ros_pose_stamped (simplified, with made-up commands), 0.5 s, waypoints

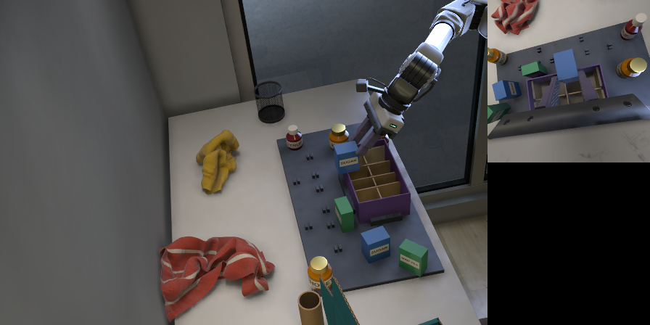R 711 -216 148, 58 -19 -79, -31 -95 0, 37. Base. Camera 1277 730 1094, -21 -73 -65, -90 41 -16
pose: {position: {x: 0.7113, y: -0.2158, z: 0.1483}, orientation: {x: 0.934, y: -0.149, z: 0.321, w: 0.051}}
gripper: {position: 0.0370}
base: {forward: 0.0000, left: 0.0000, turn_left: 0.000}

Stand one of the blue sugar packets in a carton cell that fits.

pose: {position: {x: 0.7124, y: -0.2160, z: 0.1088}, orientation: {x: 0.935, y: -0.148, z: 0.319, w: 0.054}}
gripper: {position: 0.0344}
base: {forward: -0.0002, left: 0.0000, turn_left: 0.000}
